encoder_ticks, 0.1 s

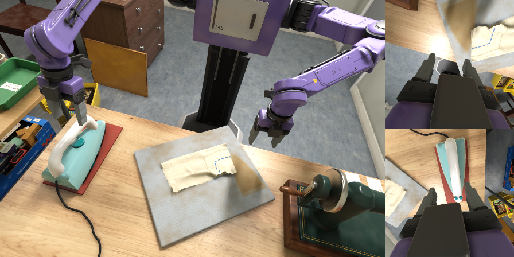R joints 124 21 9 54 1 -69 13, 680 -383 974, 21 1 -98, 0 -100 -1, 66. L joints 107 41 64 97 -52 -89 85, 525 185 896, 0 0 -100, 13 -99 0, 66. Torso joints 714. Camera 1010 14 1464, -63 -9 -77, -25 97 9
3461,2283,2153,2658,2056,1259,2192,66,3269,2520,2777,3149,1454,1036,3011,66,714

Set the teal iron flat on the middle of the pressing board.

3459,2297,2145,2649,2057,1249,2186,66,3269,2520,2777,3148,1455,1036,3011,66,714
